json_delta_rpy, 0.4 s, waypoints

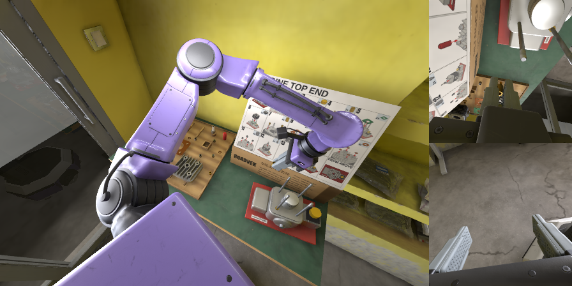R -100 -287 486, -82 0 -57, 0 100 0, 94. L 451 124 1039, -12 33 -93, -93 -37 -1, 10. Base. Head 48 50. Camera 102 57 1489, 43 47 -77, 74 -68 0

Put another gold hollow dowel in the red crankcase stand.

{"right": {"position": {"x": -0.4, "y": 0.2, "z": -0.1}}, "left": {"position": {"x": 34.3, "y": -118.8, "z": 29.7}, "rotation": {"roll": -0.7, "pitch": 0.0, "yaw": 1.1}, "grip": 0.00}, "base": {"forward": 0.0, "left": -0.1, "turn_left": 0.0}}
